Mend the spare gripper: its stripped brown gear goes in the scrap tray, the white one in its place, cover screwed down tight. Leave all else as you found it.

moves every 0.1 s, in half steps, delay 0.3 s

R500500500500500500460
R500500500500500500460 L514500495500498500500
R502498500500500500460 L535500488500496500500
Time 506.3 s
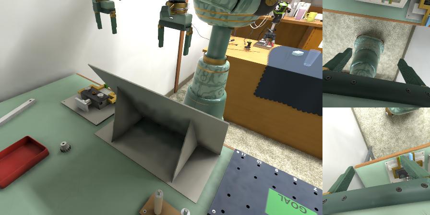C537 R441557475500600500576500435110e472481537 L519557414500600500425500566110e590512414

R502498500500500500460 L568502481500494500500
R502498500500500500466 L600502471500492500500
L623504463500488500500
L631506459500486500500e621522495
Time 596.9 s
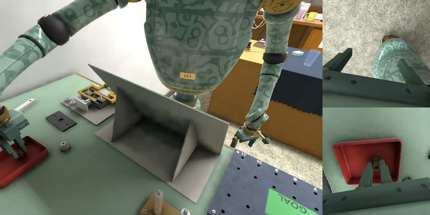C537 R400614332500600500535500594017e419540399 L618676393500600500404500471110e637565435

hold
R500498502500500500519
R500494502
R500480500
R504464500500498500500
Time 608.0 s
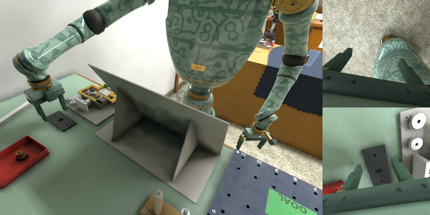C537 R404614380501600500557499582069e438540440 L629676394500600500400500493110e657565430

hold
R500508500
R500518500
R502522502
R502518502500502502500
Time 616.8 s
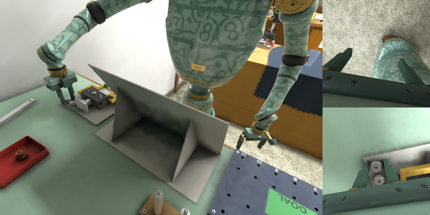C537 R404617408500600500558500582035e433536470 L629676394500600500400500493110e657565430

R500488500
R500466500
R500444500500480500500
R502430500500448500500
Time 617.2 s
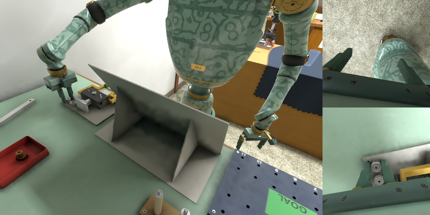C537 R404616408500600500558500582024e432536470 L629676394500600500400500493110e657565430

R504436500502434500500
R508452503502436500500
R516470505500436500500
R526486508500434500500
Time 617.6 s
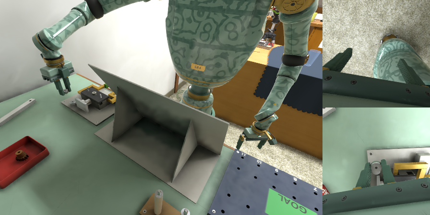C537 R404605408500600500536501593024e431531473 L629676394500600500400500493110e657565430

R535496511500424500500
R545498513500406500500
R551500516500396500500
R553500518502392500500
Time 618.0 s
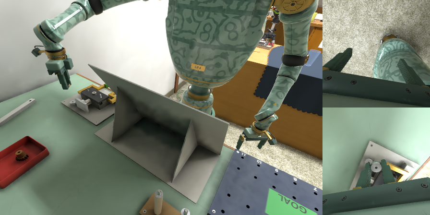C537 R408599410499600500486500599024e430527476 L629676394500600500400500493110e657565430

R551500516502396500500
R547498513500404498500
R537500511500422498500
R526502508500444500500
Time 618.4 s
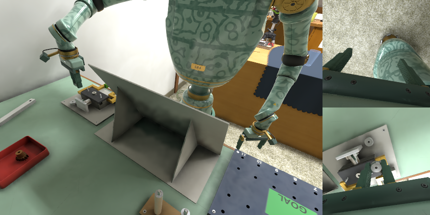C537 R420599413499600500421499561024e430525481 L629676394500600500400500493110e657565430

R512504505500460500500
R504504502500468500500
R502504500500476500500
hold
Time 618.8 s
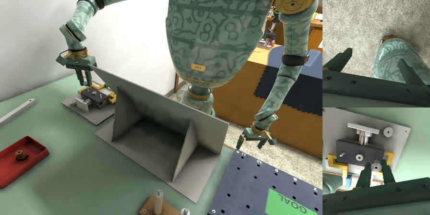C537 R427600415499600500401499512024e431523484 L629676394500600500400500493110e657565430

hold
hold
R498502500
R498506500
